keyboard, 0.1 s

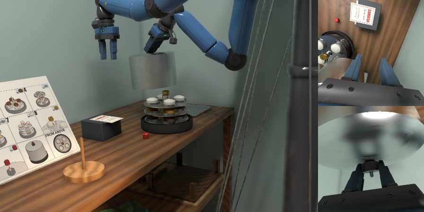R -41 64 1483, -50 72 49, -68 3 -73, 37. L -217 86 1367, 0 100 0, -86 0 51, 44. Base. Camera 398, -1 22 98, 100 4 0

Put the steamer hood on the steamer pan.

R> d13 r1 s18 j1 x37
